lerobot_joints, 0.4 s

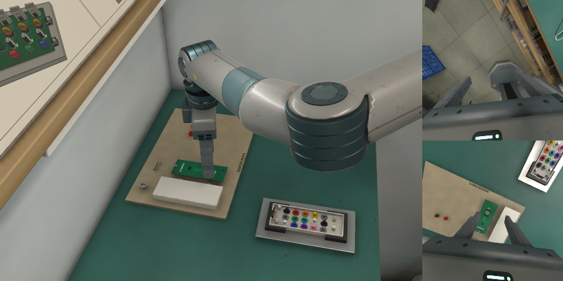R joints 86 17 102 95 94 80 116, 375 -710 75, -1 0 -100, 75 66 -1, 72. L joints 107 40 -82 132 113 -95 94, 414 155 324, 0 0 -100, 0 -100 0, 128. Torso joints 717. Base. Camera 921 -188 785, -55 -52 -65, -65 76 -5
{"right_j1.pos": 86.2, "right_j2.pos": 16.5, "right_j3.pos": 101.9, "right_j4.pos": 95.3, "right_j5.pos": 94.4, "right_j6.pos": 79.5, "right_j7.pos": 116.3, "right_grip.pos": 56, "left_j1.pos": 107.4, "left_j2.pos": 40.4, "left_j3.pos": -81.8, "left_j4.pos": 132.0, "left_j5.pos": 112.8, "left_j6.pos": -95.1, "left_j7.pos": 93.6, "left_grip.pos": 100, "t1.pos": 717.3, "forward.pos": 0.0, "left.pos": 0.0, "turn_left.pos": 0.0}

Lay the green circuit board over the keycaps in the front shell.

{"right_j1.pos": 85.0, "right_j2.pos": 20.9, "right_j3.pos": 103.1, "right_j4.pos": 88.7, "right_j5.pos": 94.5, "right_j6.pos": 78.6, "right_j7.pos": 132.6, "right_grip.pos": 56, "left_j1.pos": 107.4, "left_j2.pos": 40.4, "left_j3.pos": -81.9, "left_j4.pos": 132.0, "left_j5.pos": 112.8, "left_j6.pos": -95.1, "left_j7.pos": 93.6, "left_grip.pos": 100, "t1.pos": 717.3, "forward.pos": 0.0, "left.pos": 0.0, "turn_left.pos": 0.0}
